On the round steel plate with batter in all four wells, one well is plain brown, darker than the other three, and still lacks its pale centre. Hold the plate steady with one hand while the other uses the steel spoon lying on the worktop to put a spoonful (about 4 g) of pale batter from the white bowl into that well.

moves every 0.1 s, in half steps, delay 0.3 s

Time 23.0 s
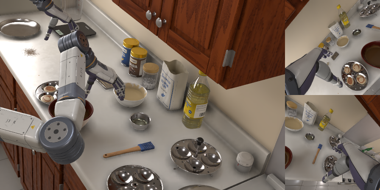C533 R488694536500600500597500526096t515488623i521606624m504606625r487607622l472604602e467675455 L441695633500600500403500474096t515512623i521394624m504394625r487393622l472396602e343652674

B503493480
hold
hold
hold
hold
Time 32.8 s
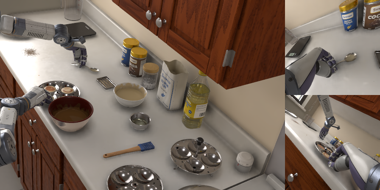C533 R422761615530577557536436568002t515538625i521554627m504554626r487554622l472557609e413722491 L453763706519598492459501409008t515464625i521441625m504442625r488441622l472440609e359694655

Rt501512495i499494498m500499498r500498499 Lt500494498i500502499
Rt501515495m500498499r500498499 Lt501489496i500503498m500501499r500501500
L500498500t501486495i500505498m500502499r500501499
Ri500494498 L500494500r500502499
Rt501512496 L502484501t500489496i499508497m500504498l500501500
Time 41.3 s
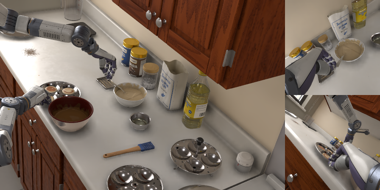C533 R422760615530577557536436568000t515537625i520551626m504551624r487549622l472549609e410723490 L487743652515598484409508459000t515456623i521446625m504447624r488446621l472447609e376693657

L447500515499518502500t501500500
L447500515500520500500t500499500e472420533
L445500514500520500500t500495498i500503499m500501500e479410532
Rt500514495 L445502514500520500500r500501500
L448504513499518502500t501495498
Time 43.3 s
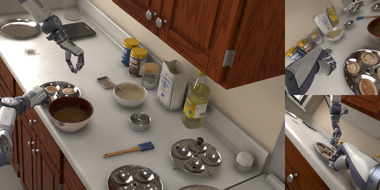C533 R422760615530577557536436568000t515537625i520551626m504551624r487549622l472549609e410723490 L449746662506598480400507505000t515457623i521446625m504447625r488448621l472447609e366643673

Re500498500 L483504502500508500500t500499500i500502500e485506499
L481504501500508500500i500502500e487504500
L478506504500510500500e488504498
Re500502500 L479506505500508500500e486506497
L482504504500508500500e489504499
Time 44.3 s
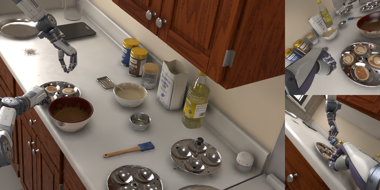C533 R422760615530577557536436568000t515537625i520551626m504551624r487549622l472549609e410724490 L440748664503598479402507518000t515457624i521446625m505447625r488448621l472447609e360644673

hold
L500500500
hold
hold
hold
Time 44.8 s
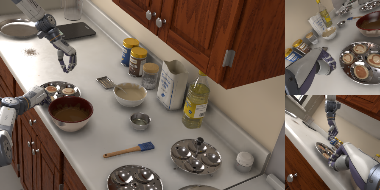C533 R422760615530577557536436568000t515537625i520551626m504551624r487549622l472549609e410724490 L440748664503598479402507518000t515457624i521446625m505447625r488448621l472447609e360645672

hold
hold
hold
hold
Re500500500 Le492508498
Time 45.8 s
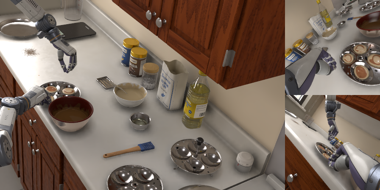C533 R422760615530577557536436568000t515537625i520551626m504551624r487549622l472549609e410724490 L440748664503598479402507518000t515457624i521446625m505447625r488448621l472447609e359645672

L531492489506480505500r500494500
L528492490506482505500r500496500l500495500
L525492491504484505500
L523492490504484505500
L523492491505484503500
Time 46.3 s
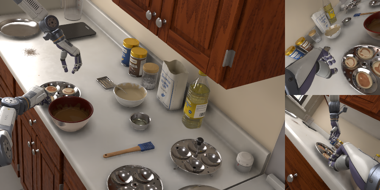C533 R422760615530577557536436568000t515537625i520551626m504551624r487549622l472549609e410724490 L445747662502599483400503505018t515470625i521436626m504436625r488437621l472435609e360645673

L527494491505482503500
L535492489506478505500
L545488487510472507500
L549484487511468508500
L555482486511464508500
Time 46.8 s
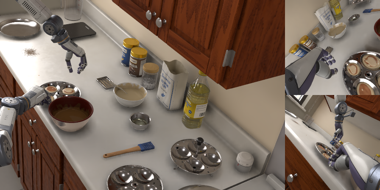C533 R422760615530577557536436568000t515537625i520551626m504551624r487549622l472549609e410724490 L451745660500599487400499491019t515470625i521436626m504436625r488436621l472434609e363645673

L556484484511464508500
L556486484511464508500
L554490483511466510500
L553494485511468510500
L557496482511466510500e581530483
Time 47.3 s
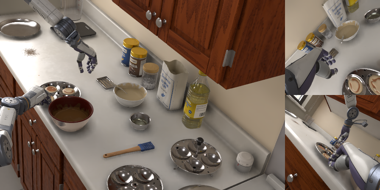C533 R422760615530577557536436568000t515537625i520551626m504551624r487549622l472549609e410724490 L464741656495600496407494463019t515470625i521436626m504436625r488436621l472434609e374649673

L559500481511466508500e586532477
L560502479511466508500e590532470
L562502480511466508500
L562504480511466510500
L561504482512466511500
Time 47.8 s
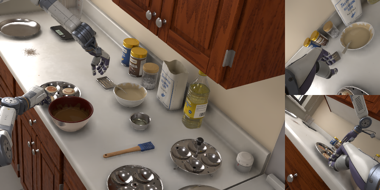C533 R422760615530577557536436568000t515537625i520551626m504551624r487549622l472549609e410724490 L478740652488599503423492437019t515470625i521436626m504436625r488436621l472434609e393656670

L561504482512466511500
L561504482511466508500
L559506481510468507500
L556508484510472507500
L543516486508480506500
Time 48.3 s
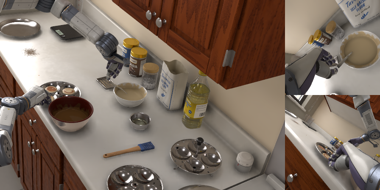C533 R422760615530577557536436568000t515537625i520551626m504551624r487549622l472549609e410724490 L495741647477597507449494414019t515470625i521436626m504436625r488436621l472434609e421664655

L532522490505486503500
L521522495
L513516498
L504508500
hold
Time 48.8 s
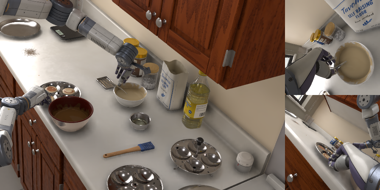C533 R422760615530577557536436568000t515537625i520551626m504551624r487549622l472549609e410724490 L504744644471595508464497407019t515470625i521436626m504436625r488436621l472434609e434668642

hold
hold
hold
hold
hold
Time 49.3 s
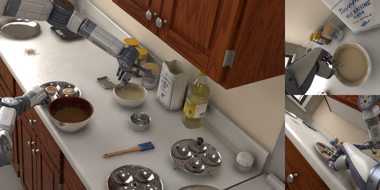C533 R422760615530577557536436568000t515537625i520551626m504551624r487549622l472549609e410724490 L506746644472596508464497407019t515470625i521436626m504436625r488436621l472434609e435669639

hold
L500504500501500503500
L497510501
L496518500502500505500e507502490
L495522502502500505500
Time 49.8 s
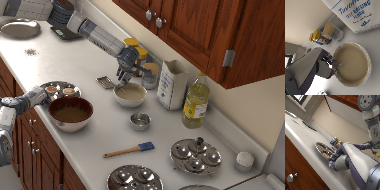C533 R422760615530577557536436568000t515537625i520551626m504551624r487549622l472549609e410724490 L505746644471595508464497407019t515470625i521436626m504436625r488436621l472434609e435669639

L497522501
L496520500501502503500
L497514501
L497508501
hold
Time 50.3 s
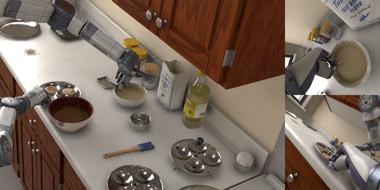C533 R422760615530577557536436568000t515537625i520551626m504551624r487549622l472549609e410724490 L504750644468594509464497407019t515470625i521436626m504436625r488436621l472434609e436671637

hold
L499504502m500498501
Lr500499501
hold
hold
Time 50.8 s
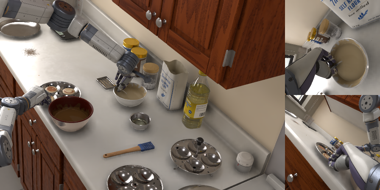C533 R422760615530577557536436568000t515537625i520551626m504551624r487549622l472549609e410724490 L504751644468594510463497407019t515470625i521436626m504437625r488436621l472434609e436672637

Lm500498501
hold
Lm500498501
hold
L500502500499498502500
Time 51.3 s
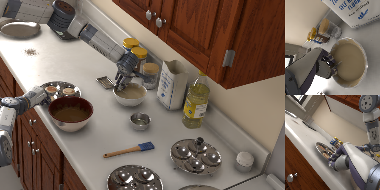C533 R422760615530577557536436568000t515537625i520551626m504551624r487549622l472549609e410724490 L504752644468594510463497407019t515471625i521436626m504437625r488435622l472434609e436672637

L501502498r500500499
L505502496499498506500
L507502495500496509500m499497501
L510504494501496512500m499497500
L510504494502496514500
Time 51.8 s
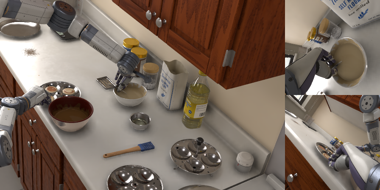C533 R422760615530577557536436568000t515537625i520551626m504551624r487549622l472549609e410724490 L504752644466594509464496407019t515471625i521436626m504436625r488435622l472434609e437672636

L508504493500496513500
L505504494500496509500m500498501
L503504495r500501501
hold
L500502500m500499501r501502500
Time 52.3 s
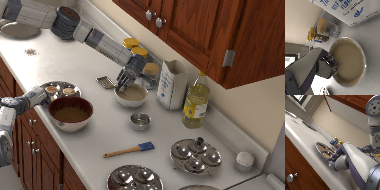C533 R422760615530577557536436568000t515537625i520551626m504551624r487549622l472549609e410724490 L506752642456589508468493405020t515471625i521436626m504435625r487435621l472434609e442673626

hold
hold
hold
hold
hold
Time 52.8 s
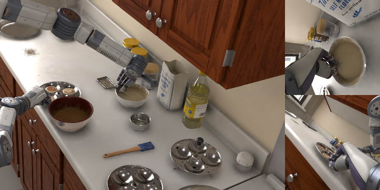C533 R422760615530577557536436568000t515537625i520551626m504551624r487549622l472549609e410724490 L506752642455589508469493405020t515471625i521436626m504436625r488436621l472434609e443673624

L501500503
L502498501
L502494501
L503488499
L504488500m500501500r500499500
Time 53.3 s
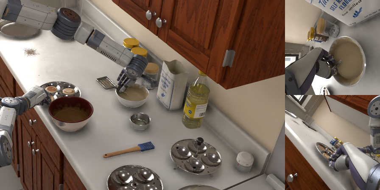C533 R422760615530577557536436568000t515537625i520551626m504551624r487549622l472549609e410724490 L506752642455589508469493405020t515471625i521436626m504436625r488436621l472434609e443673624

L503492499
Lm500501499
hold
hold
hold
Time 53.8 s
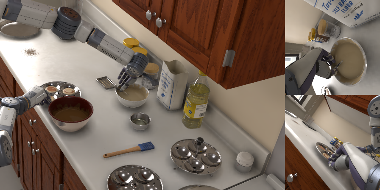C533 R422760615530577557536436568000t515538625i520551626m504551624r487549622l472549609e410724490 L507749642455589508469493405020t515471625i521436626m504436626r488436621l472434609e444672624

L500500496504496502500
L499500493506490501500
L498504490508488502500
L497506492508488502500
L497510494506492501500
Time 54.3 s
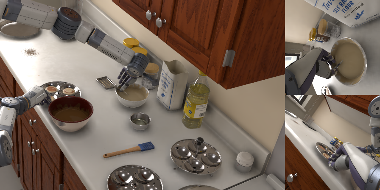C533 R422760615530577557536436568000t515538625i520551626m504551624r487549622l472549609e410724490 L507749641455589509471494405020t515471625i521436626m504436625r488436621l472434609e444672624

L496510498
L497508501
L497506501
hold
hold
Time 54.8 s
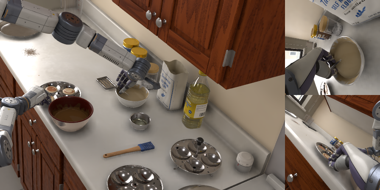C533 R422760615530577557536436568000t515538625i520551626m504551624r487549622l472549609e410724490 L506751640453588510477499403020t515471625i521436626m504436625r488436621l472434609e446675617

Lr499500500
hold
hold
hold
Lt500494499i500506499m500505500r500505500l501506500
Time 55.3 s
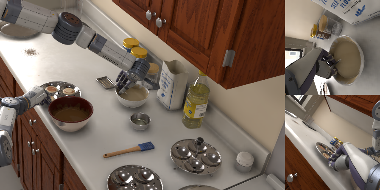C533 R422760615530577557536436568000t515538625i520551626m504551624r487549622l472549609e410724490 L505752640454588510477499403020t515471625i521436626m504436625r487436621l472434609e446675617

L501500503
Lt500494500i500506500m500505500l500506500
Lt500496500i500504500m500505500r500505500l500506500
L500500500t500497500i500504500m500505500r500505500l500506500
Lt500501500i500501500m500505500r500505500l500506500
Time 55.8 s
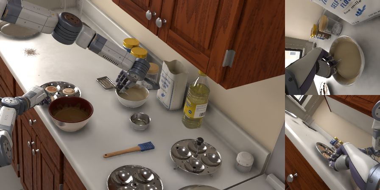C533 R422760615530577557536436568000t515538625i520551626m504551624r487549622l472549609e410724490 L506752640454588510477499403010t515466624i521441625m504440625r487440621l473439610e446675617

Lm500505500r500505500
Lt501495498i500502499m500500499r500504500
Lt501489497i500505498m500500499
Lt501487496i500505498
L500498500t500490497m500502499
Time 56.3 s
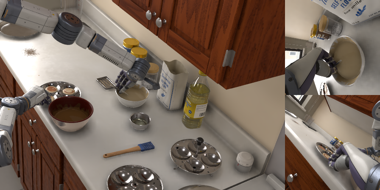C533 R422760615530577557536436568000t515538625i520551626m504551624r487549622l472549609e410724490 L506752640454588510477499403006t515466625i521444625m504446626r487448622l472447610e446675617

L500496500i499506498m501503498
L500494500r501501500
L502492501
L502492501
L500494500
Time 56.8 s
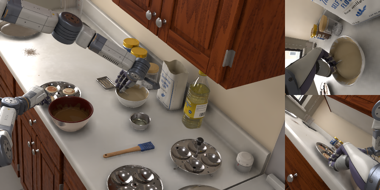C533 R422760615530577557536436568000t515538625i520551626m504551624r487549622l472549609e410724490 L506751640454588510477499403004t515463624i521443625m504444625r487448622l472447610e446675618

hold
hold
hold
L502500501503500499500
L503500499503504499500
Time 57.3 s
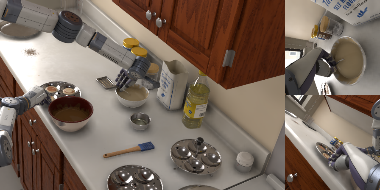C533 R422760615530577557536436568000t515538625i520551626m504551624r487549622l472549609e410724490 L506750640454588510477499403004t515463624i521443625m505444625r488449622l472447610e446674619

L503498499506508497500
L504496500508510493500
L505494498506510489500
L505492498503510486500
L501492498500510482500e479482550
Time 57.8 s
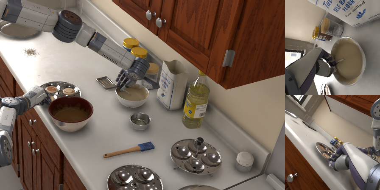C533 R422760615530577557536436568000t515538625i520551626m504551624r487549622l472549609e410724490 L506750640455588514474502403004t515463624i521443625m505444625r488449622l472447610e445674620

L498490499498510478500
L496490500494510477500
L495490502491510473500
L492490503491510470500
L489488503492510469500
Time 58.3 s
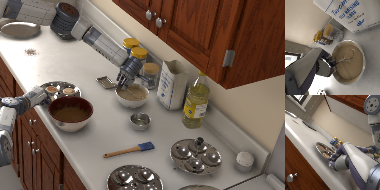C533 R422760615530577557536436568000t515538625i520551626m504551624r487549622l472549609e410724490 L507748640471594519466508406004t515463624i521443625m505444625r488449622l472447610e441671630

L489486503492508469500
L488484505492506471500
L491488504492506480500
L495492502495504488500
hold
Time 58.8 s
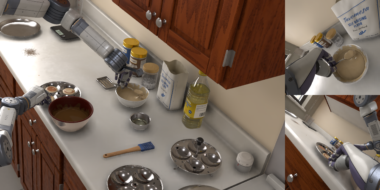C533 R422760615530577557536436568000t515538625i520551626m504551624r487549622l472549609e410724490 L506745641498599513461511409004t515463624i521443625m505444625r488449622l472447610e430668646

L500498500499500497500
hold
Lt500492498i500506498m500502500r500501499
L500500500
hold
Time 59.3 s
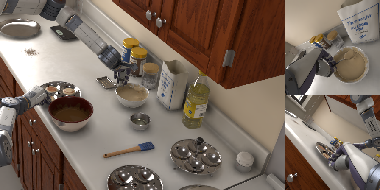C533 R422760615530577557536436568000t515538625i520551626m504551624r487549622l472549609e410724490 L505743641506599510460511409004t515463624i521443625m505444625r488449622l472447610e425667651

hold
hold
hold
hold
hold
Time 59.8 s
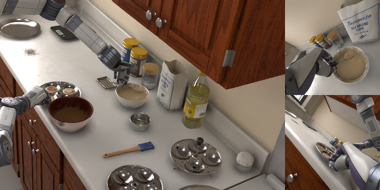C533 R422760615530577557536436568000t515538625i520551626m504551624r487549622l472549609e410724490 L505743641506599510460511409004t515463624i521444625m504444626r488449621l472447610e424667651

hold
hold
hold
hold
hold
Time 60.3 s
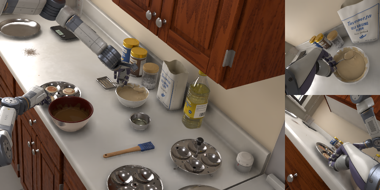C533 R422760615530577557536436568000t515538625i520551626m504551624r487549622l472549609e410724490 L505743641506599510460511409004t515463624i521444625m504444626r488449621l472447610e424667651

hold
hold
L495500502500502500500
L487500504500504500500
L476500508500506500500
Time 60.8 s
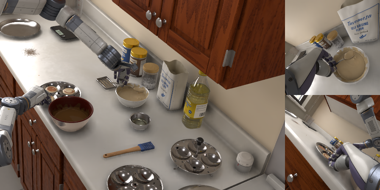C533 R422760615530577557536436568000t515538625i520551626m504551624r487549622l472549609e410724490 L505743641506599510460511409004t515463624i521444625m504444626r488449621l472447610e424667651

L468500510500510500500e471488525
L454500514501514498500e460486533
L446500517499516497500e447482540
L439502518498516499500
L436502519498518499500
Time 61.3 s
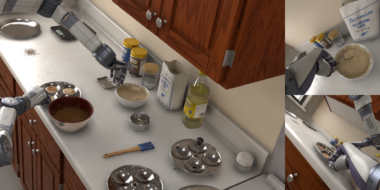C533 R422760615530577557536436568000t515538625i520551626m504551624r487549622l472549609e410724490 L500743643507599510455512412004t515463624i521444625m504444626r488449621l472447610e420666654

L436502519498520499500
L438500520498518499500
L438500520500518500500
L441502519500518500500
L440502516498518499500
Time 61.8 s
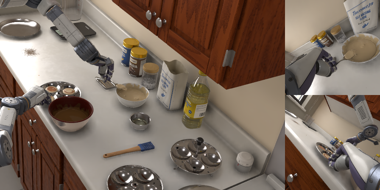C533 R422760615530577557536436568000t515538625i520551626m504551624r487549622l472549609e410724490 L485744647510599508442512420004t515463624i521444625m504444626r488449621l472447610e405662664

L440500516498518499500
L439500518498518499500t501492497m500503498
Rt501514495i500495498r501498499 L441502519498518499500
L442502517498518499500
L443504515500518500500
